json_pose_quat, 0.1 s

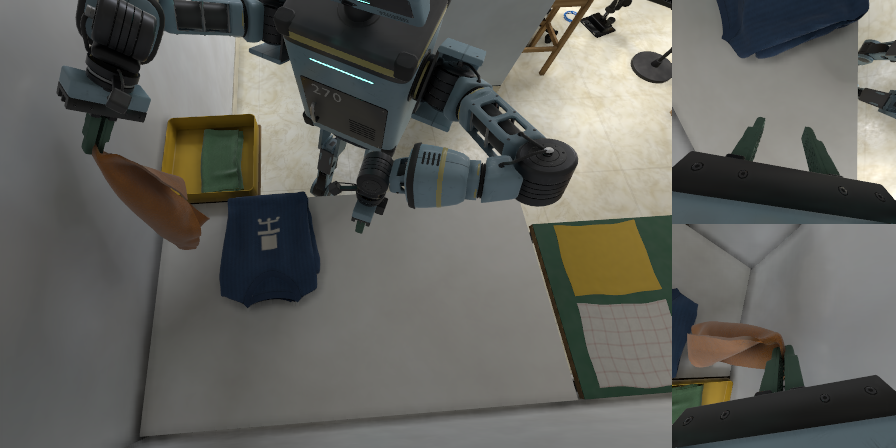R 574 -253 624, 72 -23 -66, 58 -34 74, 4. L 355 193 290, 13 1 -99, -98 -11 -13, 52. Base. Camera 679 267 1114, -32 -15 -94, -45 89 1
{"right": {"position": [0.574, -0.253, 0.624], "rotation": [0.316, 0.774, 0.480, 0.266], "gripper": 0.004}, "left": {"position": [0.355, 0.193, 0.290], "rotation": [0.049, -0.745, 0.664, -0.044], "gripper": 0.052}, "base": [0.000, 0.000, 0.000]}

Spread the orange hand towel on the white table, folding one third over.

{"right": {"position": [0.573, -0.251, 0.631], "rotation": [0.322, 0.769, 0.481, 0.271], "gripper": 0.000}, "left": {"position": [0.355, 0.193, 0.289]}}
